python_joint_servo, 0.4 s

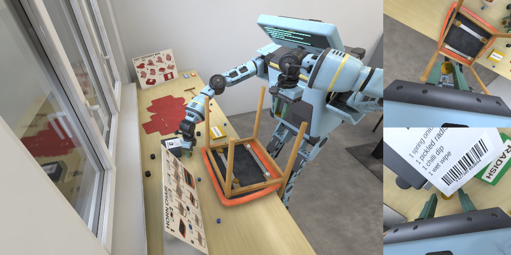R joints 98 15 -122 42 110 -60 71, 616 -225 25, 0 -1 -100, -72 -70 1, 50. L joints 149 39 -101 109 125 -95 68, 386 165 464, -1 0 -100, -1 -100 0, 29. Torso joints 472. Base. Camera 988 604 945, -34 -71 -62, -88 48 -6
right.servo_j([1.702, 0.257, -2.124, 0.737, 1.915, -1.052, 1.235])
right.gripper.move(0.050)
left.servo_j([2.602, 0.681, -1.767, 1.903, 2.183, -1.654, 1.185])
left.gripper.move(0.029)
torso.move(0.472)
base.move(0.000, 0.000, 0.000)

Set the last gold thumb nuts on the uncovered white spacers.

right.servo_j([1.683, 0.248, -2.119, 0.711, 1.912, -1.045, 1.224])
left.gripper.move(0.000)
